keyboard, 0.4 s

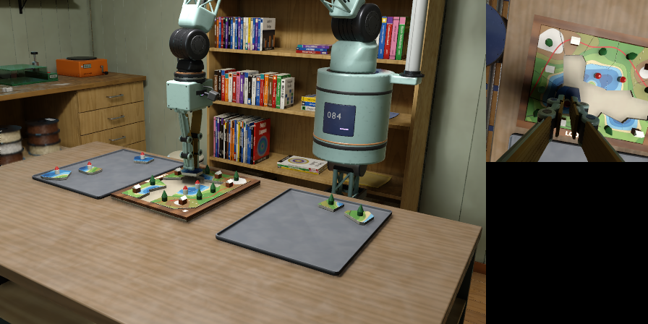R -146 426 1380, 0 100 0, -50 0 -86, 12. Camera 1298, 1 29 96, 100 -2 0

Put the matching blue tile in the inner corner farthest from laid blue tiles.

> d2 f10 q1 x12
